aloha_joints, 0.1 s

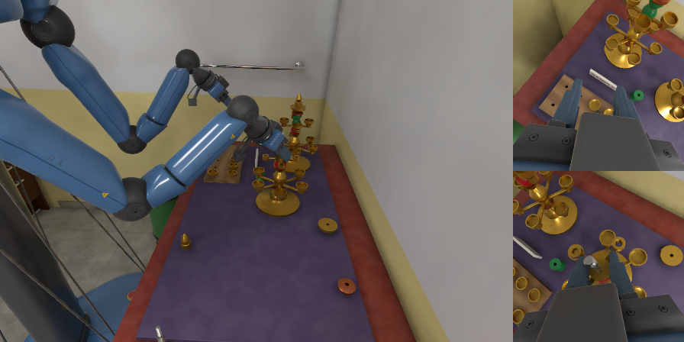R joints -18 28 98 8 -84 -10, 668 4 196, 58 33 -74, 50 -87 0, 31. L joints 8 15 130 -1 -103 1, 569 287 242, 66 11 -74, 16 -99 0, 46. Torso joints 645. Base. Camera 430 -691 596, 19 82 -54, 98 -21 2
[0.140, 0.270, 2.261, -0.012, -1.799, 0.016, 0.49, -0.306, 0.485, 1.711, 0.145, -1.474, -0.172, 0.33, 0.645, 0.000, 0.000, 0.000]

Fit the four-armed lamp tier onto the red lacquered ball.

[0.140, 0.270, 2.261, -0.013, -1.798, 0.016, 0.49, -0.306, 0.485, 1.711, 0.145, -1.475, -0.172, 0.44, 0.646, 0.000, 0.000, 0.000]
